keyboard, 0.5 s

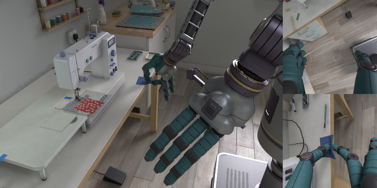R 46 710 1295, -41 75 51, 76 60 -27, 0, tips 0 -12 233, 37 157 213, 0 15 236, -37 157 213. L 130 485 493, -36 92 13, 70 18 70, 202, tips 0 120 232, 37 -117 235, 0 -116 235, -37 -117 234. Camera 1472, 0 53 85, 100 0 0

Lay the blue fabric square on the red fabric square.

R> a2 r8 w1 thumb 0 -1 1 index 0 -14 9 middle 0 2 1 ring 0 -17 11
